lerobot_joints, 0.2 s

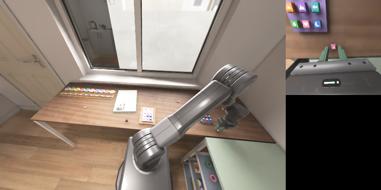R joints 59 62 68 0 50 -61, 314 -551 28, 0 0 -100, 4 -100 0, 30. Torso joints 434. Base. Camera -88 5 739, 71 7 -70, 10 -100 0
{"j1.pos": 58.9, "j2.pos": 61.9, "j3.pos": 67.9, "j4.pos": -0.4, "j5.pos": 50.2, "j6.pos": -60.9, "grip.pos": 27, "t1.pos": 433.7, "forward.pos": 0.0, "left.pos": 0.0, "turn_left.pos": 0.0}

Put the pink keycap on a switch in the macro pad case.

{"j1.pos": 59.1, "j2.pos": 62.9, "j3.pos": 67.7, "j4.pos": 0.2, "j5.pos": 49.2, "j6.pos": -61.8, "grip.pos": 27, "t1.pos": 433.8, "forward.pos": 0.0, "left.pos": -0.1, "turn_left.pos": 0.0}
